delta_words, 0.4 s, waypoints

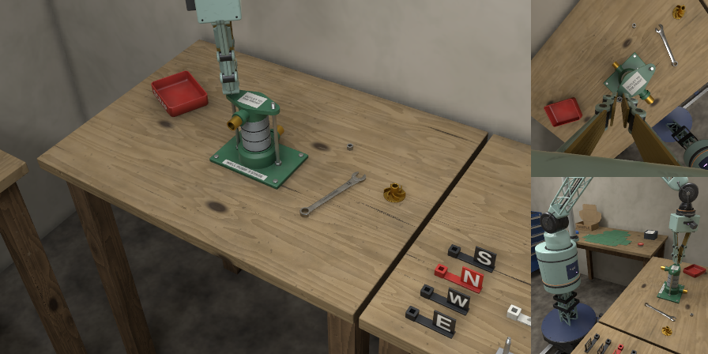R -135 809 1214, 0 100 0, 4 0 -100, 12. Camera 997, -5 66 75, 100 8 0

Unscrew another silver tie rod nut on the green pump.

R right 0 ccw 38 close 12
